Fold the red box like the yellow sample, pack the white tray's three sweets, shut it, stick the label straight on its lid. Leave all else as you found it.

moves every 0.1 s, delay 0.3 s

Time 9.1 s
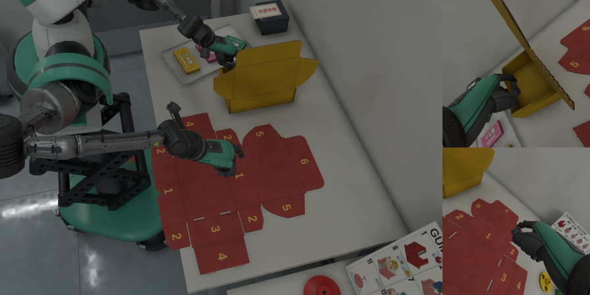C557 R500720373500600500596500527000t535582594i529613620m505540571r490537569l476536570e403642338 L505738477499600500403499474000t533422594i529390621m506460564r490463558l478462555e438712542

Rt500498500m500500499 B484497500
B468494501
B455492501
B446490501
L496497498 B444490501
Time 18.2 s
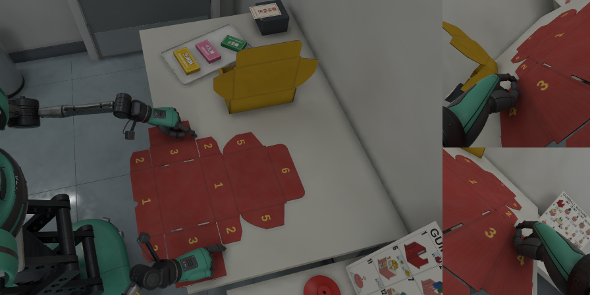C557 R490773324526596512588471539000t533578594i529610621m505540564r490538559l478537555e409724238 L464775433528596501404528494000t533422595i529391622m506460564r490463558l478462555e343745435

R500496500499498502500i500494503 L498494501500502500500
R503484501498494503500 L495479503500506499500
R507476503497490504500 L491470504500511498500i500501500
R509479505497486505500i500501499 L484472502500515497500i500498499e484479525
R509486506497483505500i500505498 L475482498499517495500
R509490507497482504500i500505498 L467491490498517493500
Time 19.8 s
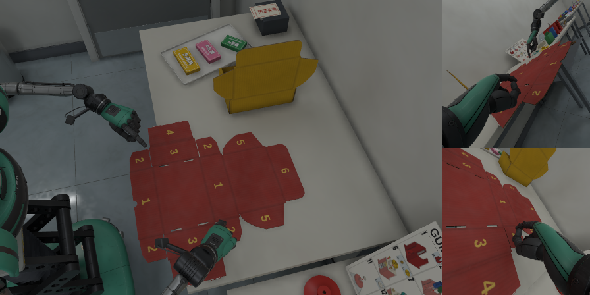C557 R499762335508599509546489588000t533578594i529609622m505540564r490538559l478537555e429716247 L429763420545584471428554544000t533422595i529390622m506460564r490463558l478462555e309726443

R508498517497482501500 L495525467488505487500
R508498518496481501500 L497526466488504486500
R508500519496481502500 L499526465489504486500
R507502519497482502500 L502527465489504487500e521519471
R506506517497484501500 L508530466489503487500
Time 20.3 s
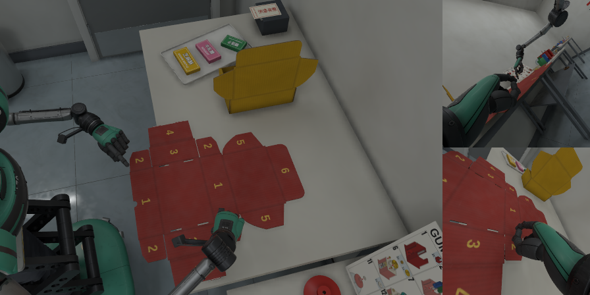C557 R503761343503600505515494599000t533578594i529609622m505540564r490538559l478537555e438717261 L422772403557566451449575542000t533422595i529390622m506460564r490463558l478462555e306739421

R504510514498489500500 L514535468489502488500
R502515510499493500500 L521531469491501490500e541517487
R501521507500495500500 L526518472495500494500e534511496
R501519506500497500500 L528507476e526507496
R500510503 L529501477e523505492
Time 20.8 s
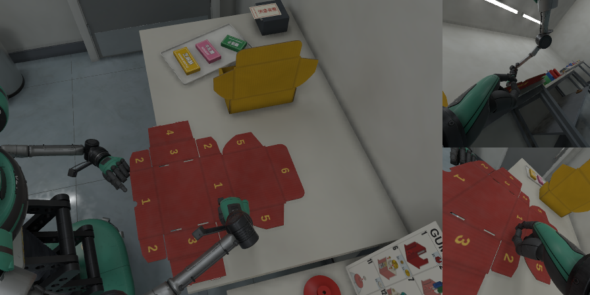C557 R506763352500600500485500599000t533578594i529609622m505540564r490538559l478537555e446715280 L425786384567538436473593526000t533422595i529390622m506460564r490463558l478462555e319751404

L524500482500500501500e518504493
R499508500 L513500491
hold
hold
Ri499498501
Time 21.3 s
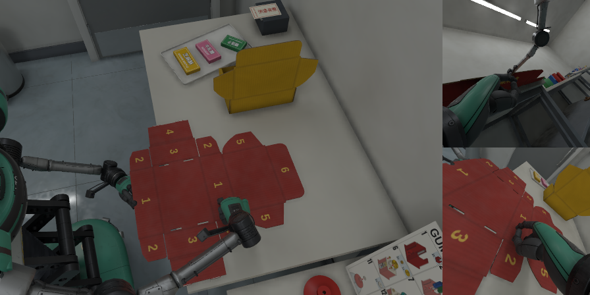C557 R507768354499600502480498598000t533578594i529611621m505540564r490538559l478537555e447715285 L439790371569531435478595521000t533422595i529390622m506460564r490463558l478462555e334755401

hold
Ri500498501 L501501501
hold
Ri500497500
L501500501
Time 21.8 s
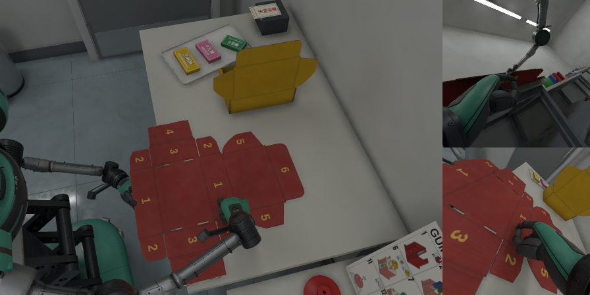C557 R507769354499600503480497598000t533578594i529611621m505540564r490538559l478537555e446716285 L439790370569531435478595521000t533422595i529390622m506460564r490463558l478462555e335755400

Ri499497501
Ri499496501
L501490501501499501500
Ri499496502 L500470502503498503500e475495509
Ri499497502 L501453503505497505500e467491515
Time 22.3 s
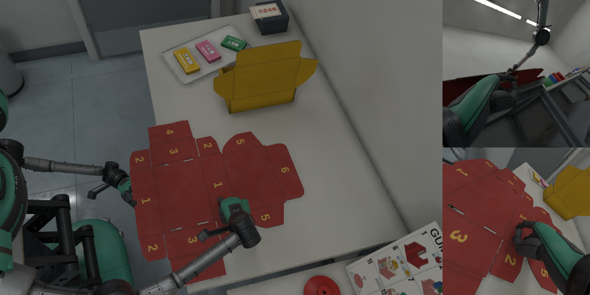C557 R507769354499600503480497598000t533578594i529610620m505540564r490538559l478537555e447716285 L440790370569531435478595521000t533422595i529390622m506460564r490463558l478462555e335755400

Ri499496502 L504446503505497506500e471490518
Ri499496502 L509445504504496506500e482491521
L513447505504496506500i500498499e491492529
L518449506505496506500
L524453508505496506500
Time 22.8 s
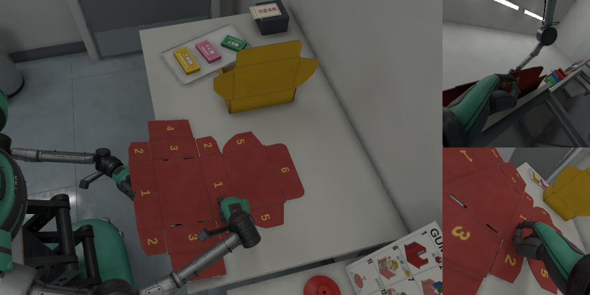C557 R507768354499600503480497598000t533578594i529610621m505540564r490538559l478537555e446716285 L441771372569541440469591527000t533422595i529392622m506460564r490463558l478462555e324752406

Ri500496502 L529456509505496507500i501496498
L533460510504496507500
L534465511504496507500i500496498
L532473511503497506500e544464551
L530477511503497505500i499497499e533485518
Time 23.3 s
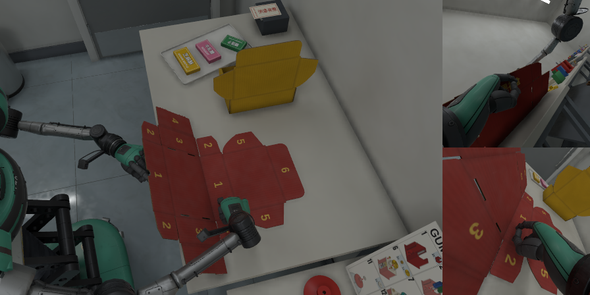C557 R507768354499600503480497598000t533578594i528610621m505540564r490538559l478537555e446716285 L452747376567555450456583534000t533422595i529392622m506460564r490463558l478462555e329746428

Ri500497501 L534480511503496505500
L541482513503495506500
L545486514504496508500
Ri500496501 L547488515504496508500
L535492511503496506500i498499500
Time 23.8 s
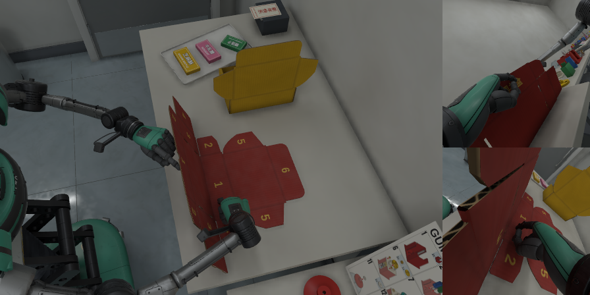C557 R507768354499600503480497598000t533578594i529610621m505540564r490538559l478537555e446716285 L470735382563565458446576537000t533422595i530389621m506460564r490463558l478462555e350736446

Ri500495502 L517497505
Li499500501
hold
hold
L501500501500500500500i499498499e500506493
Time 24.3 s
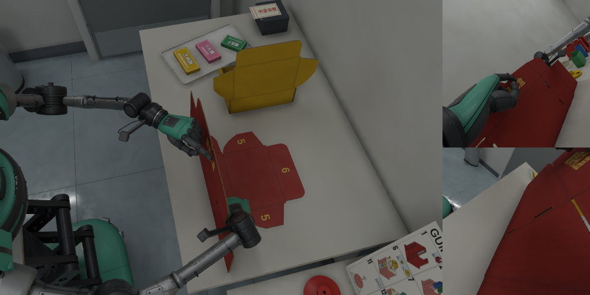C557 R507769354499600503480497598000t533578594i529611621m505540564r490538559l478537555e446716285 L486730386558573464437568538000t533422595i529388621m506460564r490463558l478462555e368735441

Le500515482
Le500520473
Li500500499e501520468
Ri500495502 Li500501500e502519466
L501501501i500502500e502515469
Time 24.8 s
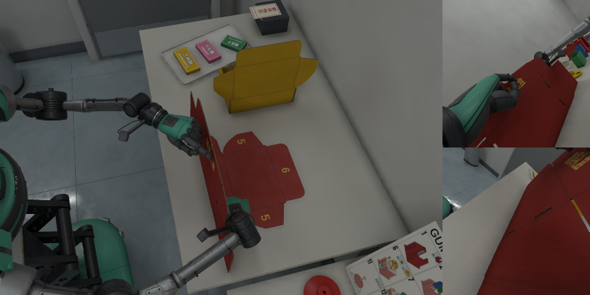C557 R507768355499600503480497598000t533578594i529610621m505540564r490538559l478537555e446716285 L486730386558573464438569538000t533422595i528388621m506460564r490463558l478462555e367740435

Li499503501e502508481
Ri500495501
Li499502501
Ri500494501 Li499502501
hold
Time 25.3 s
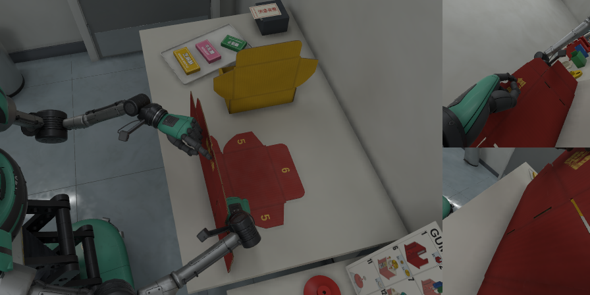C557 R507768355499600503480497598000t533578594i529610621m505540564r490538559l478537555e446716285 L486730386559573464438569538000t533422595i529390621m506460564r490463558l478462555e368746423

Ri499493502 L494503498500500499500
L476508493498502496500i499500500
L459513488496503494500
Ri499493503 L453514487495504493500i500499500
L454517486495504492500e446507496
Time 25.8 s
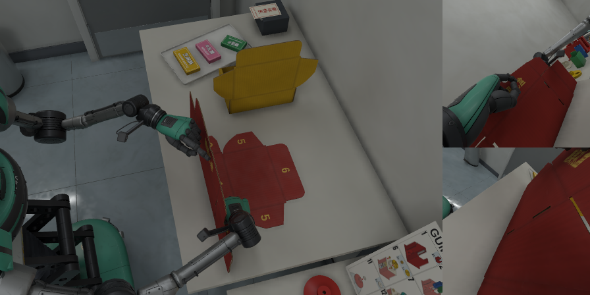C557 R507769355499600503480497598000t533578594i529610620m505540564r490538559l478537555e446716285 L483731386559572464439570538000t533422595i528391622m506460564r490463558l478462555e367747423

L457525487494505493500e447504492
L460533488494505493500e450502486
Ri500494503 L462535488494504493500e454501476
R497503499 L465538488495504493500e461501465
R492491499496501499500 L472542491495504493500
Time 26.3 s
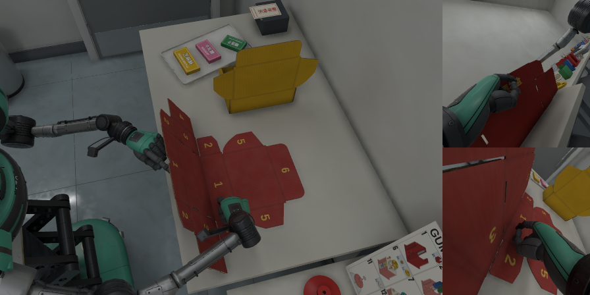C557 R507768355499600503480497598000t533578594i529610621m505540564r490538559l478537555e447716285 L460740379565560453451580535000t533422595i528390622m506460564r490463558l478462555e341751422

R486481500497503499500i500495502 L478545492495504493500
R481476501499505499500i500499500 L481544492495504494500e492501479
R476480502500508499500i500504498e494500472 L484542494495504495500e499500494
R469490504500512500500i500505498 L490539496496503496500e506501502
R465497506501516500500 L496535498496502496500
